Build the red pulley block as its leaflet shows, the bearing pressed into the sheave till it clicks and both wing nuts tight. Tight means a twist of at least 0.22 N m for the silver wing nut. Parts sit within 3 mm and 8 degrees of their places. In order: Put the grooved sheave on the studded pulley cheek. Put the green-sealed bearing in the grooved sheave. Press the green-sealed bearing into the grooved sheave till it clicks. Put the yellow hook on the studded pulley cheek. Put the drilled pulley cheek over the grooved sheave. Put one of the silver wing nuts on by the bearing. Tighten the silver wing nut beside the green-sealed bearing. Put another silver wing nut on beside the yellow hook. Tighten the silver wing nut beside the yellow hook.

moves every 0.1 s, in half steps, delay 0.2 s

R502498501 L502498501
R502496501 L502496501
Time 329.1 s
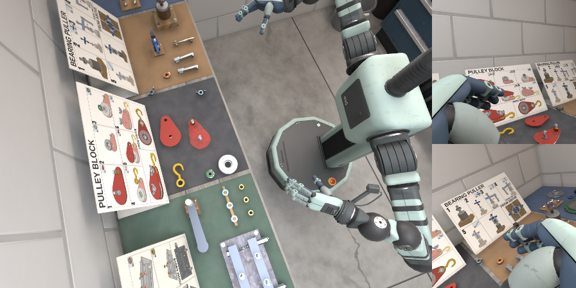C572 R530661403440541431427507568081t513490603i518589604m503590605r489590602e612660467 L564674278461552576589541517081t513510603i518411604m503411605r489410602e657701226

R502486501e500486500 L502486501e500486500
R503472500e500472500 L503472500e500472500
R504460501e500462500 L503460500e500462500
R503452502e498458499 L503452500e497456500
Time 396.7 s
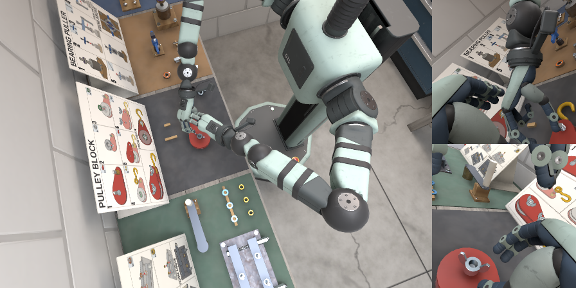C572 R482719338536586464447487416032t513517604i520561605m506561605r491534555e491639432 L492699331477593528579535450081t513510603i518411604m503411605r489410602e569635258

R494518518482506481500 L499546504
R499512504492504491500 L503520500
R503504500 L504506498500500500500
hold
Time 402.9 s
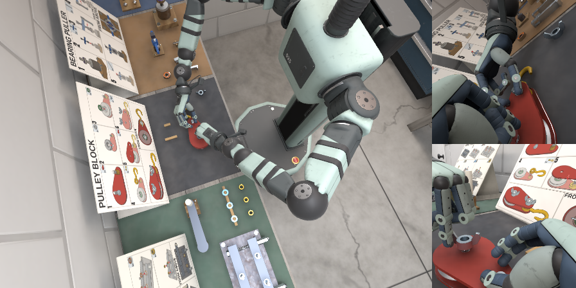C572 R479731345551563441437481425016t515526604i520555605m506554604r492534555e491662441 L491726331479596518573528438000t518464568i515463603m505464563r492466556e557647262

Rt492489501m498505503 L466502472
L456502489
Rt492489501m498506503 L456500512i499496502
Rt491489501 L467500527i499498501
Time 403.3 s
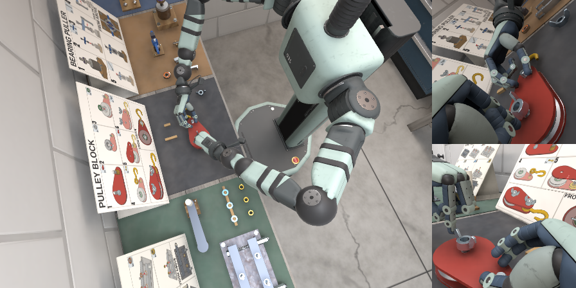C572 R479731345550563441437481425018t515524604i520556605m506554604r492534555e491662441 L489726323479596518573528438000t518464568i516465603m505464563r492466556e560647260

Rm498507503 L482500537
Rm498507503 L495500539i500498501
Rt490490501m498507504 L515500536
Rm498507504 L529500527
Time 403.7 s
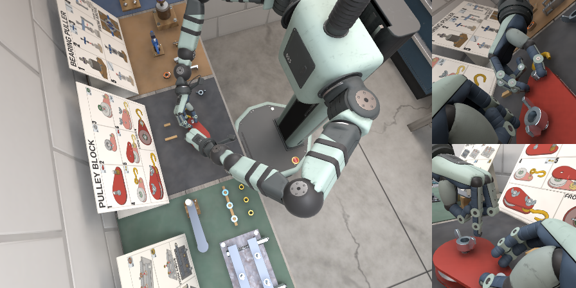C572 R479731345551563441437481425019t514523604i520556605m505554605r492534555e491662441 L481726327479596518573528438000t518463568i515461604m505464563r492466556e553647264

Rm499507503 L538500513
Rt489490500 L540500500
L538500483i500501500
Rm499507502 L531502469
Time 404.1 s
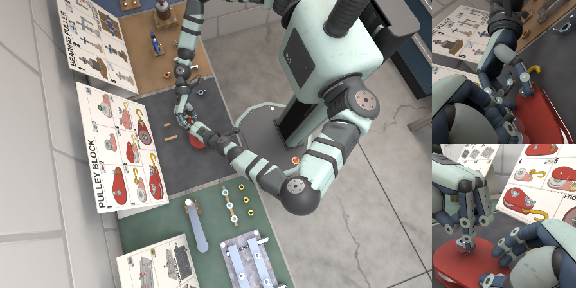C572 R479730345551563441437481425020t514523605i520556605m505555606r492534555e491661441 L486726333479596518573528438000t518463568i515459605m505464563r492466556e552647265

Rt488490500 L513502460i500503499e535506477
L492500454e524504485
L473500462i500504499
Rt487490500m500505502 L460500477i500504499
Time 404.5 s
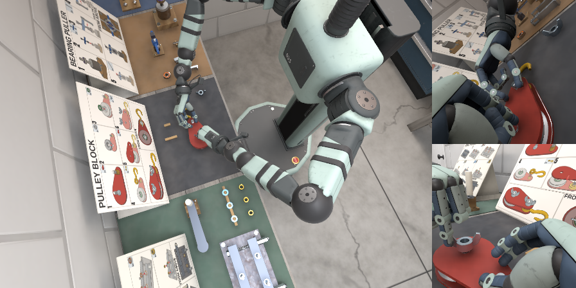C572 R479731345551563441437481425020t514523605i520556605m505557606r492534555e491662441 L492726328479596518573528438000t518463568i514457606m505464563r492466556e559647260

Rt487490499 L454500498
Rm500504501 L458500519
Rt486490499m499503501 L471500531
Rm499502501 L485500539i499497501
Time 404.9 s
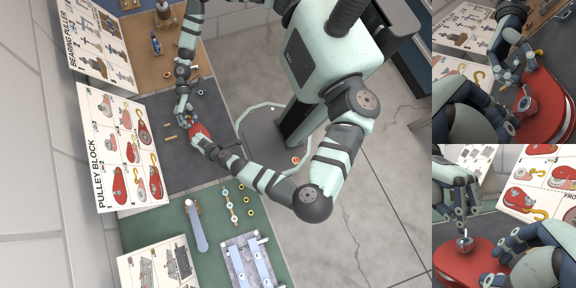C572 R479731345551563441437481425021t515523605i520556605m505558606r492534555e491661440 L485726323479596518573528438000t518463568i515464603m505464563r492466556e557647261

Rt485491499 L504500541i499495502
Rm499501501 L521500539i498494502
L533500525
Rt484491500m499500501 L542500511i499498501
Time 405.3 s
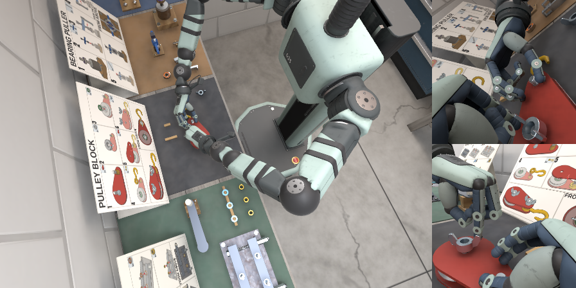C572 R479731345551563441437481425022t514523604i520556605m505558606r492534555e491661440 L482726330479596518573528438000t518463568i515463603m505464563r492466556e552647265

L542502491
Rt483492499m499499500 L535502477e538508473
L523502463i499501500e535504477
L507502455i500504499e529500482
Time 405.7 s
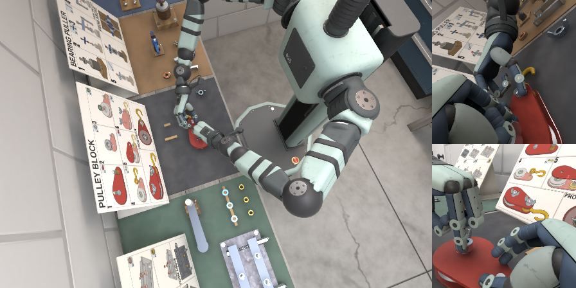C572 R479731345551563441437481425022t514523605i520556605m505558606r492534555e491661440 L489726333479596518573528438000t518463568i514456606m505464563r492466556e554647263

Rt483491499m500498500 L484502458i501506498
Rm500497500 L467502467i500504499
Rm500497499 L454500485i500503499
Rt482492499m500496499 L454500505
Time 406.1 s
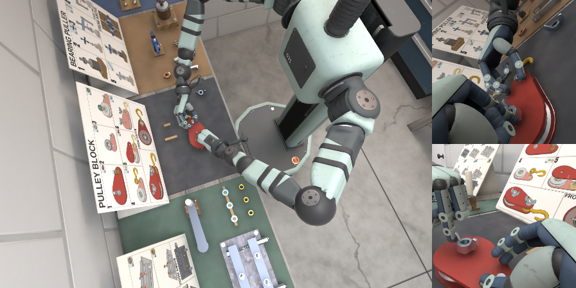C572 R479731345551563441437481425022t514523604i520556605m505558606r492534555e491661440 L491727325479596519573528438000t518463568i514458605m505464563r492466556e560648259

L463500525i499500500
L476500535
Rt481492498 L494500541i499497501
Rm499497499 L511500541
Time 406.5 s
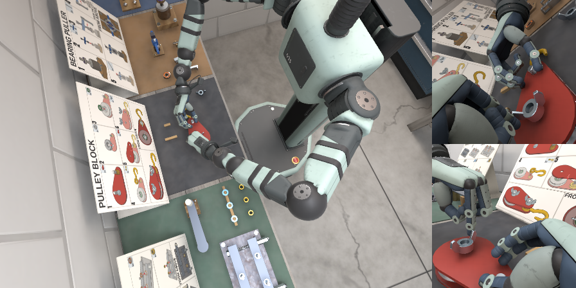C572 R479731345551563441437482425021t514523605i520556605m506557606r492534555e491661440 L483727325479596518573528438000t518463568i515463603m505464563r492466556e555648263

Rt480493498 L526500532
L538500519i499498501
Rt481493498 L543500503i499497501
L541500486
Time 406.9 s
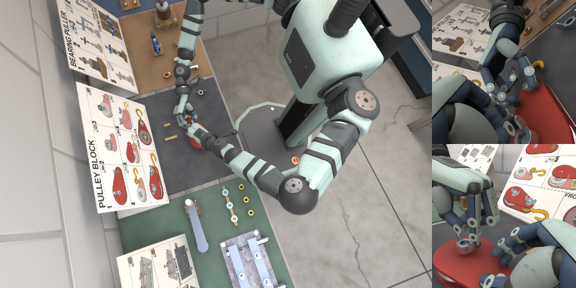C572 R479731345551563442437482425021t514522605i520556605m505556605r492534555e491661440 L484727333479596518573528438000t518463568i515461604m505464563r492466556e551648265

Rm500497499 L529502469
Rt482493498 L516502459e534506478
L495502456i500503499
L476502459i500504499
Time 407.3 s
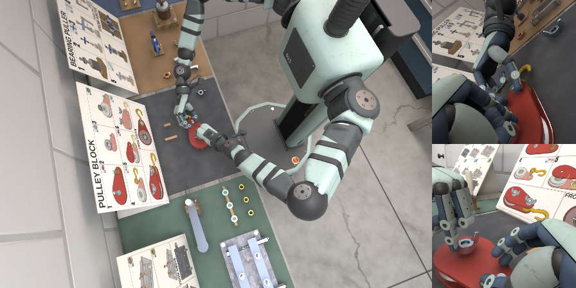C572 R479731345551563441437482425020t514523604i520556605m505556605r492534555e491661440 L491727330479596518573528438000t518463568i514456606m505464563r492466556e557647262

L461500475i500504499
L454500495i500503499
Rt483493499m499499500 L458500516
L468500529i499498501
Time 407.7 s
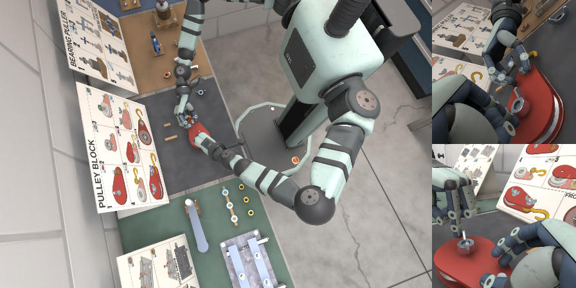C572 R480731345551563442437482425019t513523604i520556605m505555605r492534555e491661440 L488727323479596518573528438000t518463568i515461604m505464563r492466556e559648260

L485500539i499497501
L497498540
Rt484493499 L502482527
Rm499500500 L504468511498498499500
